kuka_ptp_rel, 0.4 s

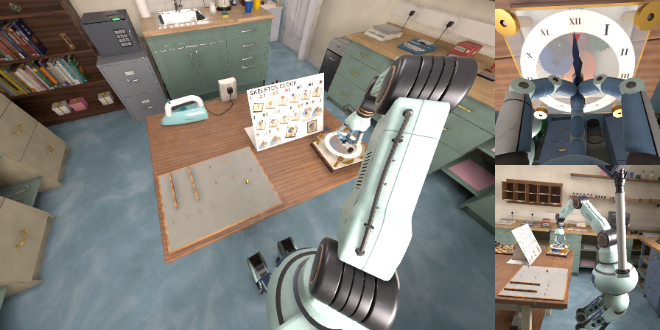R joints 52 40 77 9 57 71, 350 -467 107, -1 0 -100, -60 -80 0, 5, tips 0 -10 131, 10 5 131, -9 5 131. Torso joints 222. Base. Head -24 55. Camera 41 181 679, 52 -23 -82, -41 -91 0

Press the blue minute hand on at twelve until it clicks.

PTP_REL {A1 -0.06, A2 0.23, A3 0.16, A4 0.03, A5 -0.39, A6 -0.01}
GRIP(19.2)
SET_thumb({thumb_x 0.0, thumb_y -4.4, thumb_z 0.9})
SET_index({index_x 3.4, index_y 2.7, index_z 1.0})
SET_middle({middle_x -3.6, middle_y 2.7, middle_z 0.9})
